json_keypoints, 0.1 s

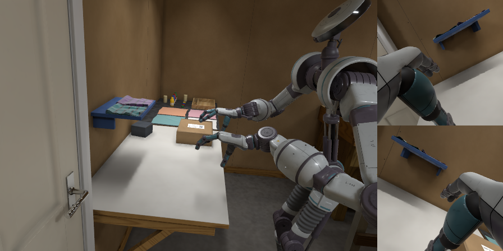R 542 -166 1025, 57 11 -81, 82 0 58, 119, tips 21 -13 152, 30 128 154, 6 130 155. L 542 207 1022, 58 -10 -81, -82 -1 -58, 119, tips 21 13 152, 30 -130 154, 5 -130 155. Base. Camera 600 1290 1509, 5 -95 -32, -99 -7 7
{"right": {"points": [472.9, -178.4, 1122.4, 485.0, -165.4, 984.8, 598.5, -165.9, 1065.0], "thumb": [21.0, -13.5, 151.5], "index": [30.2, 128.4, 154.0], "middle": [5.5, 130.2, 154.5]}, "left": {"points": [472.8, 219.6, 1119.4, 485.2, 207.0, 981.8, 598.6, 207.9, 1062.2], "thumb": [21.1, 13.4, 151.9], "index": [30.0, -129.8, 153.5], "middle": [5.3, -129.8, 154.5]}, "base": [0.0, 0.0, 0.000]}

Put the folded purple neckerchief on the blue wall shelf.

{"done": true}
